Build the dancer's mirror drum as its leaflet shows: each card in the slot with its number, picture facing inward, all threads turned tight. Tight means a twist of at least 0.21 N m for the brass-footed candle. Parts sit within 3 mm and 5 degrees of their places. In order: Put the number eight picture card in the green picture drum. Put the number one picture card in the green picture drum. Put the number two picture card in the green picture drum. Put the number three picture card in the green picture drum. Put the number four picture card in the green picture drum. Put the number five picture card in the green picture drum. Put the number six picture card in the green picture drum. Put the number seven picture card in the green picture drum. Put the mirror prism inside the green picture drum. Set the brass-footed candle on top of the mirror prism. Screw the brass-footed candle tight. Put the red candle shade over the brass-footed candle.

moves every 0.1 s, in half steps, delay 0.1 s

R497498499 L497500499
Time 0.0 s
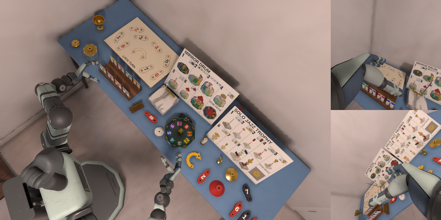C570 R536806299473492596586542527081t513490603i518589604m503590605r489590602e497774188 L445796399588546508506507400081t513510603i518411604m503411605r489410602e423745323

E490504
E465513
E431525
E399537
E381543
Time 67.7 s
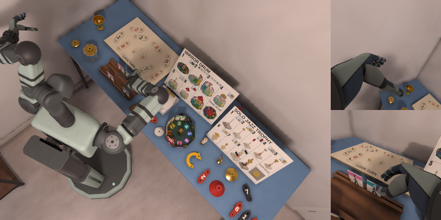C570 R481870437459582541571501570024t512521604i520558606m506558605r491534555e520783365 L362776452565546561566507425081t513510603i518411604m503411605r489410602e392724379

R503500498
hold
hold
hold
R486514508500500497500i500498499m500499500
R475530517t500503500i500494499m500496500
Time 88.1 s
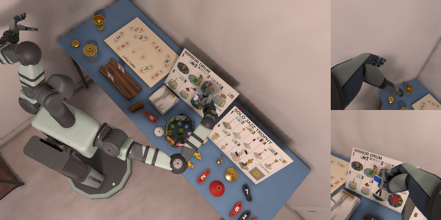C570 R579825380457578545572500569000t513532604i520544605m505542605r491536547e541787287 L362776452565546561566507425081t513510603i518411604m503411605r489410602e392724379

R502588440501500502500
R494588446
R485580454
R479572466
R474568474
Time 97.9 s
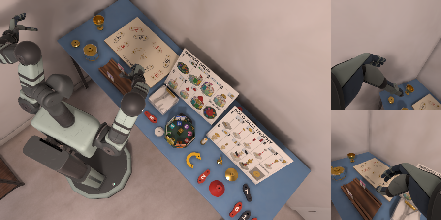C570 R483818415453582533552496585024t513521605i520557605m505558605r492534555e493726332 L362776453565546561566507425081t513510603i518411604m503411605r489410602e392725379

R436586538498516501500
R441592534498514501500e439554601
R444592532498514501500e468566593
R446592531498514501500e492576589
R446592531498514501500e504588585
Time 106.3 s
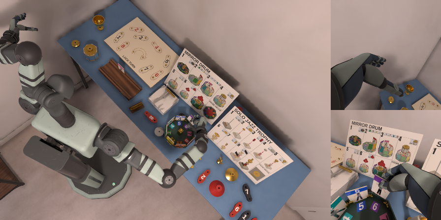C570 R575857362457578546572500569000t512534605i520545605m503543606r492536547e532814274 L362776452565546561566507425081t513510603i518411604m503411605r489410602e392725379

hold
hold
Re503488498
Re504478495
Re503472493
Re504474495
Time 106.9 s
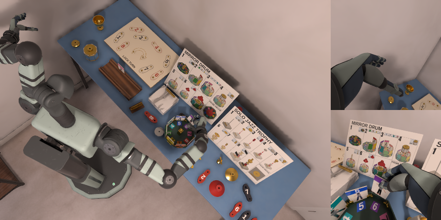C570 R575857362457578546572500569000t511534605i519545605m503544606r492536547e532812273 L362776452565546561566507425081t513510603i518411604m503411605r489410602e392725379

Re505474497
R495502489510496500500
R494506477523490501500
R494514477522492499500e487514485
R495518489510496500500e498504497
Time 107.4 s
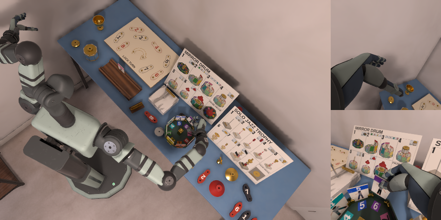C570 R574858360454573551570493571000t511534605i519545605m503544606r492536547e531810270 L362776452565546561566507425081t513510603i518411604m503411605r489410602e392725379

R497520500
R503514505
R505510507
R506510505
R503510500
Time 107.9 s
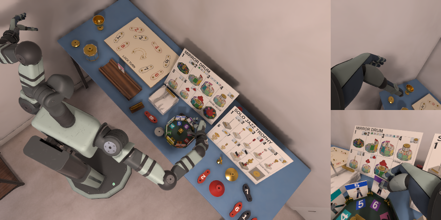C570 R575863360454572552569492572000t511534605i519545605m503544606r492536547e532810271 L362776453565546561566507425081t513510603i518411604m503411605r489410602e392725379

R502508496499500498500
R499506498495500493500
R494504502490500490500
R487508506485500486500
R484514511483500483500
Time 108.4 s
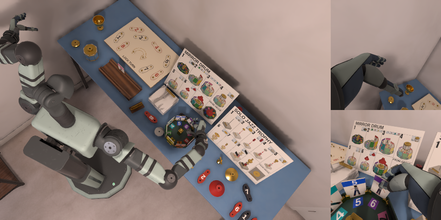C570 R576865360457576548569492572000t511534605i519545605m503544606r492536547e532809272 L362776452565546561566507425081t513510603i518411604m503411605r489410602e392725379

R485516510487500485500
R487516506491500491500
R489510505495492496500
R487502509499482498500
R482498515500472500500
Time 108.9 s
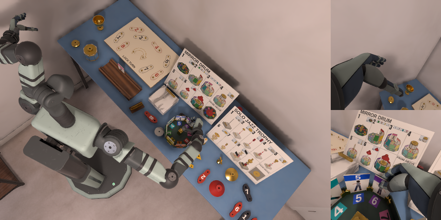C570 R573869362463584540565493576000t511534605i519545605m503543606r492536547e533807273 L362776452565546561566507425081t513510603i518411604m503411605r489410602e392725379

R478498518500466500500
R474498518500462500500
R474498516500462500500
R473498514500462500500
R471498511500462500500
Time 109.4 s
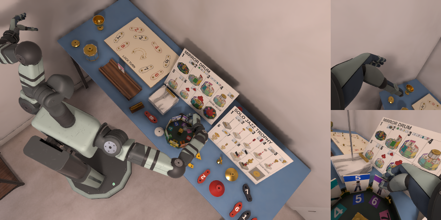C570 R568869367452584526538493592000t511534605i519545605m503543606r492536547e540797284 L362776452565546561566507425081t513510603i518411604m503411605r489410602e392725379

R470498509500462500500
R470498509502462499500
R469498507502460499500
R469498505500462500500
R477498502500474500500
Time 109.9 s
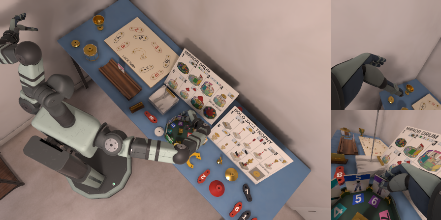C570 R560869369446584508504492600000t511534605i519545605m503543606r492536547e544790298 L362776452565546561566507425081t513510603i518411604m503411605r489410602e392725379

hold
hold
hold
Rt499510496i499496498m501494497
Rt500502500i500499500m500499500
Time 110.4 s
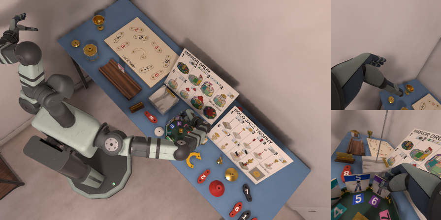C570 R558869369446584504496492600000t511533605i519545605m504544606r492536547e544789302 L362776452565546561566507425081t513510603i518411604m503411605r489410602e392725379

Rt500499500i500501500m500501500
hold
Rt500500499i500501500m500501500
Rt500499500i500501500m499501500
Rt500496500i500504500m499504500
R497498500t500492499i500508500m500508499r500499503
Rt501490499i500511500m501511499r500499504
Ri501509500m502509499r500499504
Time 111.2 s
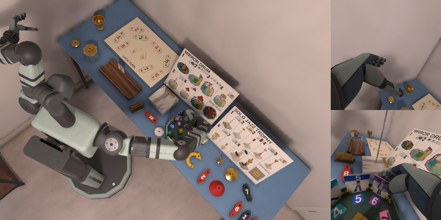C570 R558869369446584504496492600012t512527605i519552605m503550606r492536548e544790302 L362776452565546561566507425081t513510603i518411604m503411605r489410602e392725379

Ri501505500r500499505
Ri501501500r500499504
R497490500r500499504
R497470500
R490448500500502500500
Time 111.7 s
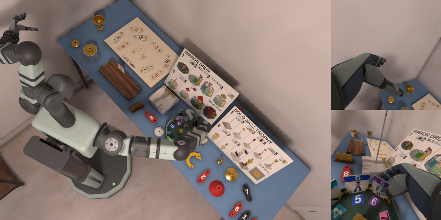C570 R558868369446584504496492600025t512521604i520558605m505558605r492534555e544789302 L362776452565546561566507425081t513510603i518411604m503411605r489410602e392725379

R474432501500504500500e490476458
R453430503498508501500e485500437
R424456507498512501500e484552421
R395484510498514501500e476598421
R385502510498516501500e471604435
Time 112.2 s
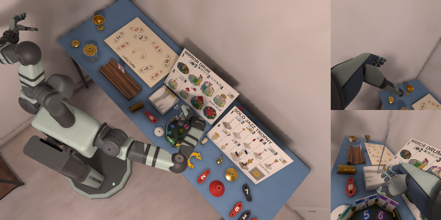C570 R546855371446584508503493600025t512521604i520558605m505558605r492534555e541790288 L362776452565546561566507425081t513510603i518411604m503411605r489410602e392725379

R385504514498518501500
R386506519497520502500
R389504529498520501500
R402504537498518501500
R416504540500518503500e526444533
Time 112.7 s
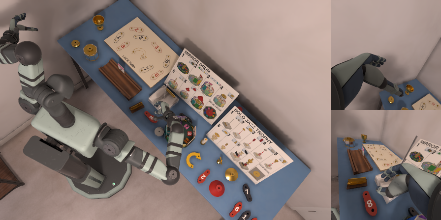C570 R518857377447583516520494598025t512521604i520558605m505558605r492534555e535809277 L362776452565546561566507425081t513510603i518411604m503411605r489410602e392725379

R428504541500516503500e542384563
R435506540498516501500e541362601
R441504541500516500500
R436504548501516502500
R429506559500518503500
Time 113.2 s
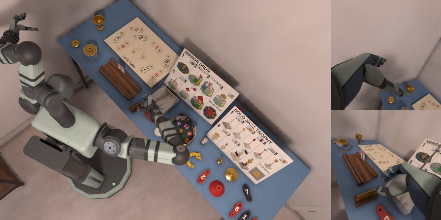C570 R500858388449583522534496594025t512521604i520558605m505558605r492534555e543785296 L362776453565546561566507425081t513510603i518411604m503411605r489410602e392725379

R423506571500520503500
R421508582500522503500
R428508589498522501500
R437506595498522501500
R446504601498522501500
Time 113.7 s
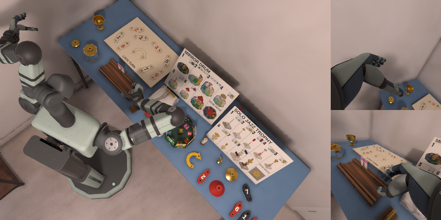C570 R482860409452582530551498586025t512521604i520558605m505558605r492534555e538776338 L362776453565546561566507425081t513510603i518411604m503411605r489410602e392725379

R458504603500522503500
R467504606500520503500
R473506607498520501500
R474512606500520500500
R474536592500516500500
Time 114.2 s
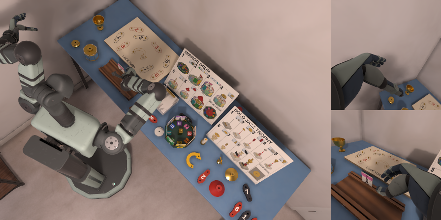C570 R472862438457582538566500575025t512521604i520558605m505558605r492534555e516774366 L362776452565546561566507425081t513510603i518411604m503411605r489410602e392725379

R473552570498512501500
R485538538
R497512510
hold
hold
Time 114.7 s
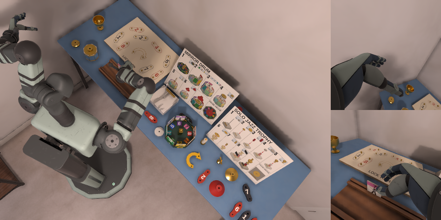C570 R468870451459582540571501570025t512521604i520558605m505558605r492534555e505784376 L362776453565546561566507425081t513510603i518411604m503411605r489410602e392725379

hold
hold
R503502498
hold
R503500498
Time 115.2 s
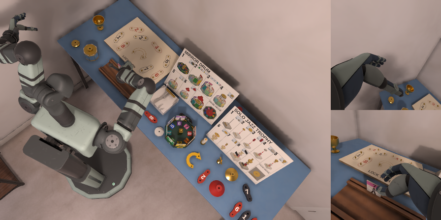C570 R468870451459582540571500571025t512521604i520558605m505558605r492534555e505784376 L362776453565546561566507425081t513510603i518411604m503411605r489410602e392725379

hold
hold
R499500498i500501500
R487514506502500499500t500503500i500497500m501497500
R479530515t500504500i500496500m501495500
R479534515502500499500
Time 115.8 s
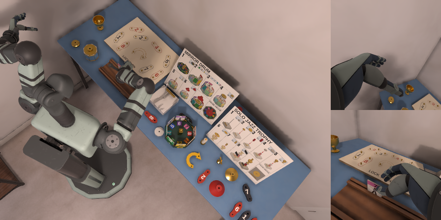C570 R467873452460582541571500571022t513522604i520557605m505556605r492534555e504785377 L362776452565546561566507425081t513510603i518411604m503411605r489410602e392725379

R487530509t500503500i500496500m500495500
R495520503t500503500i500496500m500495500
R499510498t500503500i500496500m500495500
Rt500503500i500496500m500495500
Rt500503500i500496500m500495500
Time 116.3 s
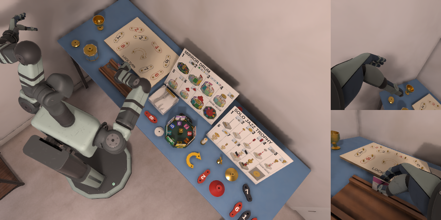C570 R464878454460582541571499571010t513527604i520551605m506549605r492534555e499791379 L362776453565546561566507425081t513510603i518411604m503411605r489410602e392725379

Rt500503500i500496500m500495500
Rt500504500i500495500m500495500
Ri500495500
Rt500501500i500495500m500499500
R502490496t500504499i499499499m499497498
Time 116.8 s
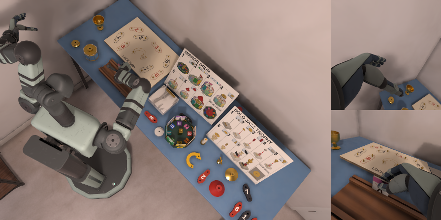C570 R464878454460582541571499571001t513530604i521544605m506543606r492534555e499791379 L362776453565546561566507425081t513510603i518411604m503411605r489410602e392725379

R500478497t501509497i498498498m499495497r500500498
R500440497t501514495i498496498m499493496e515470494
R500404497i499496498r500500497e520444486
R504388492i499495498m499492496
R510386486r500500498
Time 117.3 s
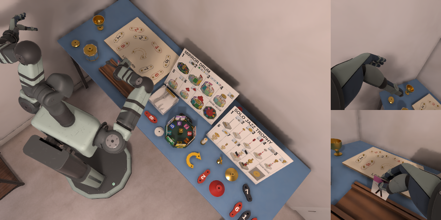C570 R464864454460582541571499570000t513532604i519544605m506542605r492534553e502784377 L362776453565546561566507425081t513510603i518411604m503411605r489410602e392724379

R525400466r500500498
R538410446r500500498
R549420434501500502500
R553422429r500500498
R554426428
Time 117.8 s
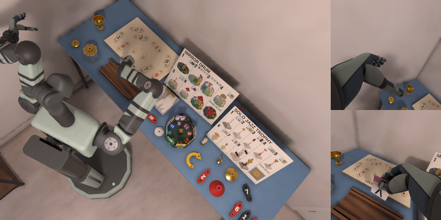C570 R473840442460581542571499570000t513532604i519544605m505542605r492534550e512765365 L362776453565546561566507425081t513510603i518411604m503411605r489410602e392724379

R553428429500500500500
R554430428r500501498e555470405
R557434428501500502500
R564442428
R572452425
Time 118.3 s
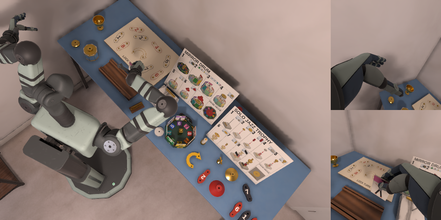C570 R488822424459580543571499570000t513532604i519544605m505542605r492535547e526755341 L362776453565546561566507425081t513510603i518411604m503411605r489410602e392725379

R578464426500500500500t500512495r500501499
R581476428
R585486430501500502500
R590494430
R591498431
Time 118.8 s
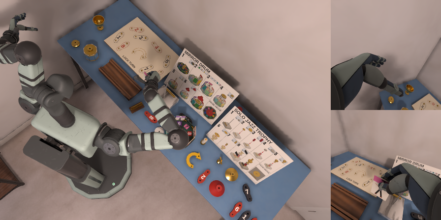C570 R509815405458580543571499570000t513532604i519544605m505542605r492536546e539764309 L362776452565546561566507425081t513510603i518411604m503411605r489410602e392725379

R592500433501502502500
R589504435
R590510437
R592516440500500500500
R593524444
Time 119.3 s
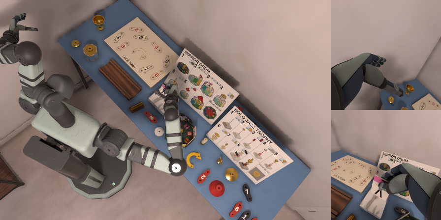C570 R534817388458579544572500569000t513532604i519544605m505542605r492536546e540789285 L362776452565546561566507425081t513510603i518411604m503411605r489410602e392725379

R592532450502500499500
R594540456
R592546460500500500500t499512496i499496498
R591550463500500500500
R590550464
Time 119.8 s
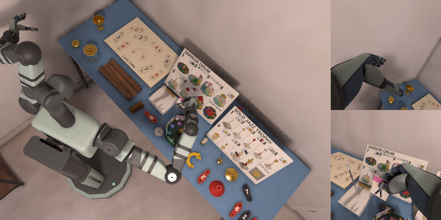C570 R558827376457578545572500570000t512532604i519544604m505542605r492536546e536804278 L362776452565546561566507425081t513510603i518411604m503411605r489410602e392725379

R588552465500502500500
R578558465501502502500
R562566464
R529570465
R498570470
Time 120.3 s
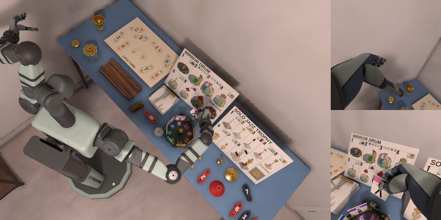C570 R579843367456577545572500569000t512532604i519544604m505542605r492536546e536804278 L363776452565546561566507425081t513510603i518411604m503411605r489410602e392725379

R479570473
R474564477
R480540485
hold
hold
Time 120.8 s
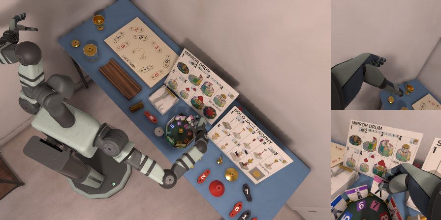C570 R575858361456577546572500569000t512532604i519544604m505542605r492536546e532812273 L362776452565546561566507425081t513510603i518411604m503411605r489410602e392725379

hold
hold
hold
Rt499512496i500496499
R494496499
hold
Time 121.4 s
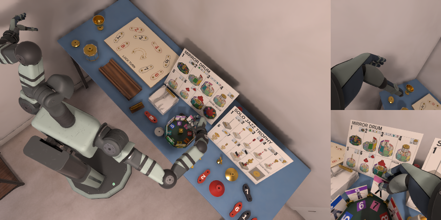C570 R575858362456578546572500569000t512532604i520544605m505542605r492536546e532812273 L362776452565546561566507425081t513510603i518411604m503411605r489410602e392725379

hold
hold
R495500493509498496500
R495500489518496495500
R494502487523494494500
R495504489521496495500
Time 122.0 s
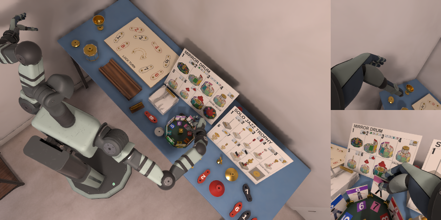C570 R574858361457575550571494570000t512532604i520544605m505542605r492536546e530815271 L362776452565546561566507425081t513510603i518411604m503411605r489410602e392725379

R497512495510498500500
R501518502500498503500
R506518508495498506500
R508514511495500506500
R509510509495502503500
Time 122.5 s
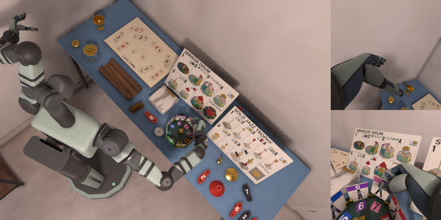C570 R575861361455572554569490571000t512532604i520544605m505542605r492536546e530817272 L362776452565546561566507425081t513510603i518411604m503411605r489410602e392725379

R507508503
R503508498
R502506496499500498500
R496506498495498493500
R492506499494498487500
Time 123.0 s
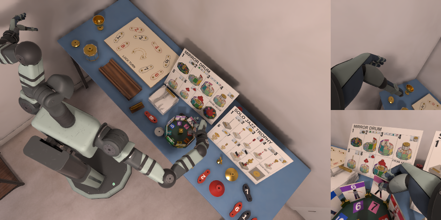C570 R577864361454572552570493571000t512532604i520544605m505542605r492536546e532815274 L362776452565546561566507425081t513510603i518411604m503411605r489410602e392725379

R484510502493500483500
R481514504493500480500
R483514504496500483500
R487514502498498490500
R487508506498492494500
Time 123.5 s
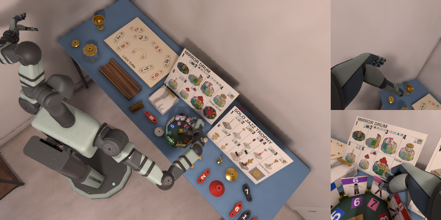C570 R574868362464580548568487572000t512532604i520544605m505542605r492536546e529817271 L362776452565546561566507425081t513510603i518411604m503411605r489410602e392725379

R485502510499482498500
R484498516500472500500
R478498518500466500500
R477498519500464500500
R476498514500466500500
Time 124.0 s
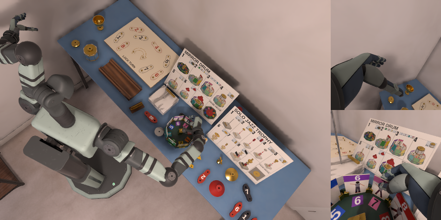C570 R571869365458582540553486583000t512532604i520544605m505542605r492536546e534812276 L362776452565546561566507425081t513510603i518411604m503411605r489410602e392725379

R485498506500480500500
hold
hold
hold
hold
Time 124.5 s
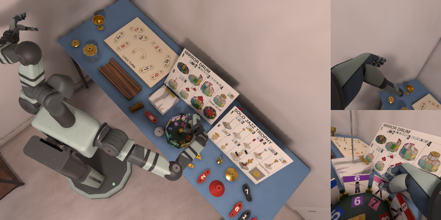C570 R568869367453582533540487591000t512532604i520544605m505542605r492536546e538806281 L362776452565546561566507425081t513510603i518411604m503411605r489410602e392725379

hold
hold
hold
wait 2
Li501500500r500507501
Lm501500500r500532497
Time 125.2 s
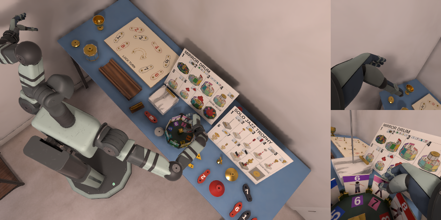C570 R568869367453582533540487591000t512532604i520544605m505542605r492536546e538806281 L362776452565546561566507425081t513510603i518411604m503411605r489410602e392725379

Li502500500m502500500r501553476
Lr502547460
Lr501524458
Lr501505475
Lr501499491
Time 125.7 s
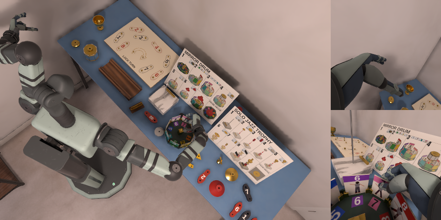C570 R568869367452582533540487591000t512532604i520544605m505542605r492536546e538806281 L362776452565546561566507425081t513510603i520411604m505411605r491467566e392725379

Lr500499497
Rt499506498i499498500m500496498 Lt500497501i500506501m500503500
Rt500499500i500499500m500499500 Lt500493501i500510501m500507500r500500499
Ri500501500m500501500 Lt500490501i500512501m500510500
Lt500489500i500510500m500511500
Rt500500499i500502500m500501500 Lt500493500i500504500m500506500
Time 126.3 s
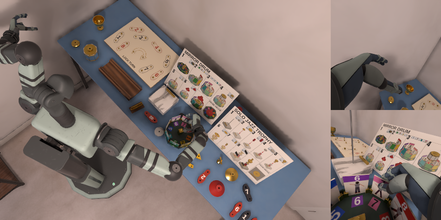C570 R568869367453582533540487591001t513530604i520544605m505543606r492536546e538806281 L362776452565546561566507425072t513504605i520421606m505417605r492466556e392725379

Rt500499500i500502500m500502500 Lt500496500i500503500m500505500
Rt500495500i500505500m500506500 Lt500495500m500502500
Rt500491500i500509500m500512499r500499504 Lt500484500i500507500m500507500r500500498
Rt500491500i500510500m500512500r500497505 Lt500498500i500501500m500502500r500501500
Rt500494500r500498506 Li500499500m500501500
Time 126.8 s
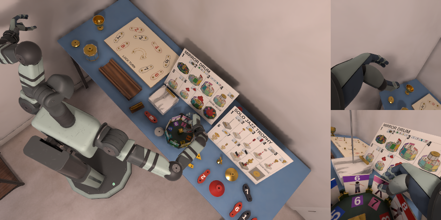C570 R568869367452582533540487591011t512526604i520550605m505549605r492536547e538806281 L362776452565546561566507425053t513492605i520428606m505426605r492466555e392725379

Rt500498500i500504500r500499505 Lr500500501
Rr500500504
R496486498 L505514504499506506500e490498502
R496466498 L520538515499518516500e471496508
R494436502 L529554524500526524500
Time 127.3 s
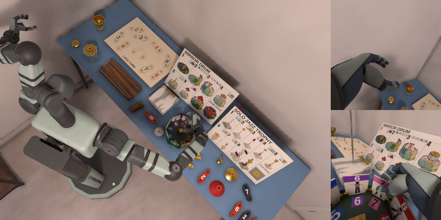C570 R568869367452582533540487591024t512521604i520557605m505557606r492533555e538806281 L363777453565547560564508424054t513494605i520427606m505427605r492466556e391724379

R492408506 L531560527501528526500
R486390512501500502500 L534562527500528524500e468510535
R482386520501502504500 L537562525498530526500e470510533
R477386526500502507500 L538560522500530527500
R475388530501504509500 L536560524500528527500
